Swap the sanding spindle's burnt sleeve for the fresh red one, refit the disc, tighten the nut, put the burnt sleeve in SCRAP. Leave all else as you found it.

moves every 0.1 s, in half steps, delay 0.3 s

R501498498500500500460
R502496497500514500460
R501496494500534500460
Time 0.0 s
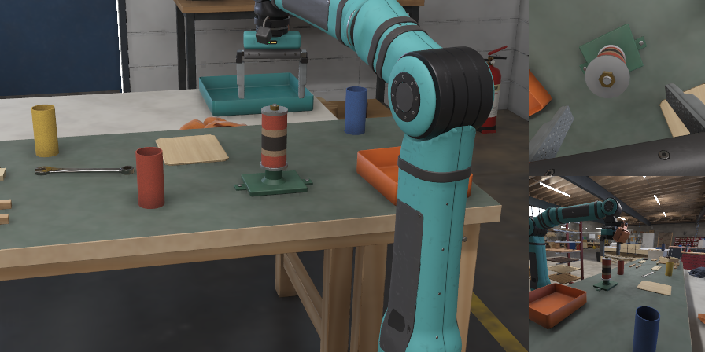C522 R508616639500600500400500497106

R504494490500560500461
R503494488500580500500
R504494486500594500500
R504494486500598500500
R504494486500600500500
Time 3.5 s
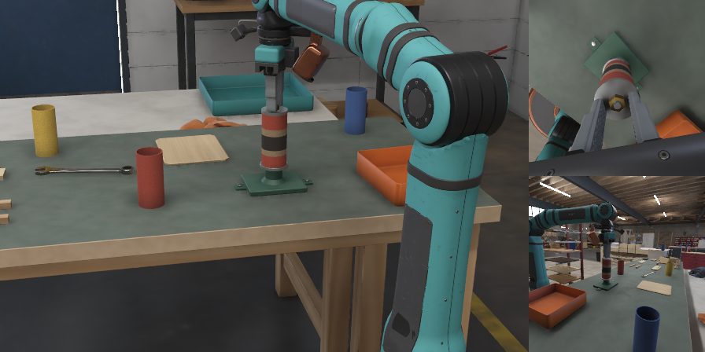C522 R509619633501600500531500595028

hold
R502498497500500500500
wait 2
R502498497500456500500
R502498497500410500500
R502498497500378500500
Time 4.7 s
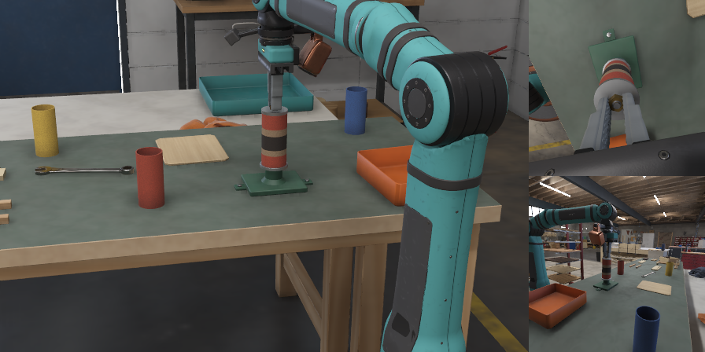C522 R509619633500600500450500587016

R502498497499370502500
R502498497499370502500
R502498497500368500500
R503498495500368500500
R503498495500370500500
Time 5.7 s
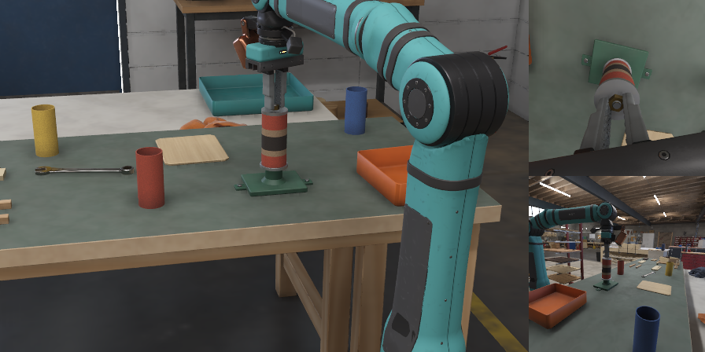C522 R509619633500600501436500423016

R503498495498370499500
R502498497498370499500
R502498497498370499500
R502498497498368499500
R502498497500370500500
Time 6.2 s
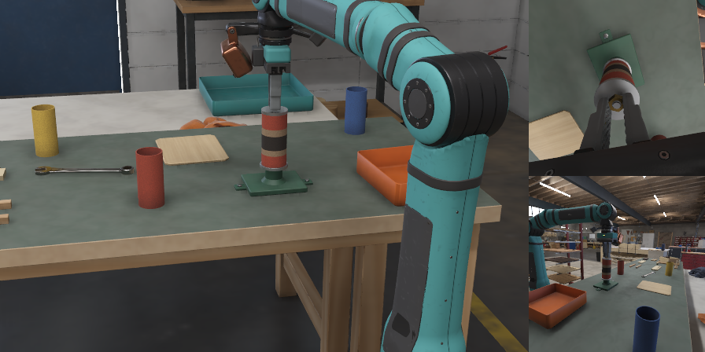C522 R509619633500600500531501405016

R502498497501370498500
R502498497501372498500
R502498497501378498500
R502498497500416500500
R502498497500458500500
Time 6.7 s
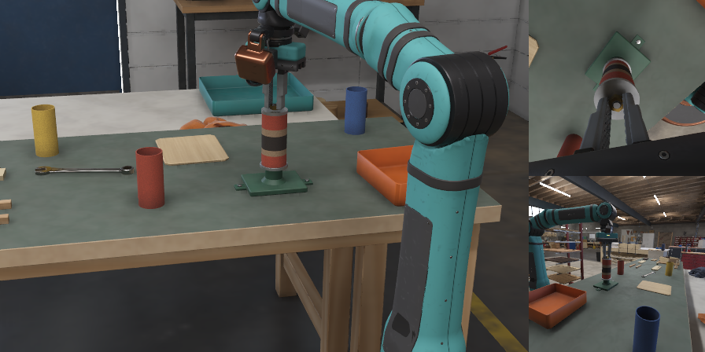C522 R509619633500600500597500477016

hold
hold
hold
R502498497500502500510
R502498497500502500509
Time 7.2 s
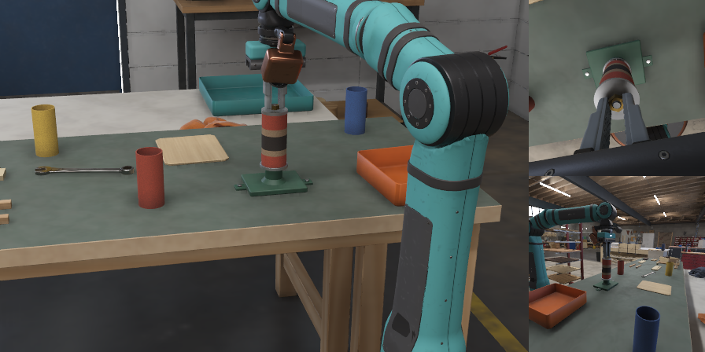C522 R509619633500600500597500524016

hold
hold
R501498498500524500500
R501498498500564500500
R501498498500600500500
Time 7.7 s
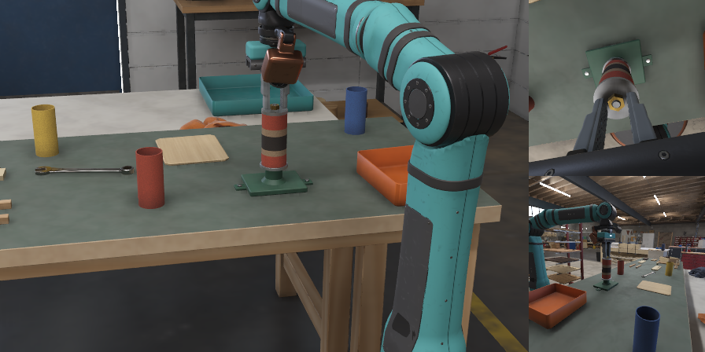C522 R510619632500600500597500523025

R501498498500618500500
R501498498500622500500
R501498498500624500500
R501498498500624500500
R501498498500624500500
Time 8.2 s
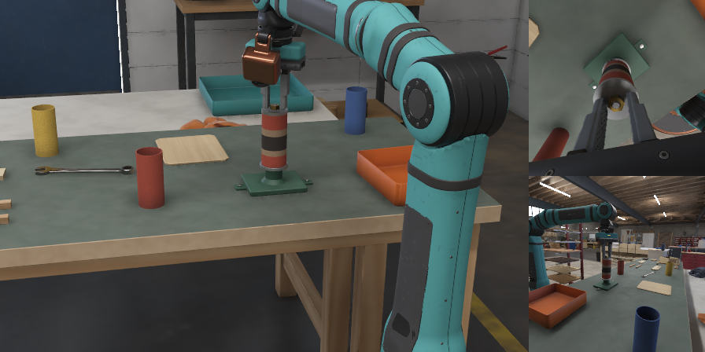C522 R509619632500600500585500447025

R502496497500624500500
R502496497500624500500
R502498497500624500500
R501498498500622500500
R501498498500622500500
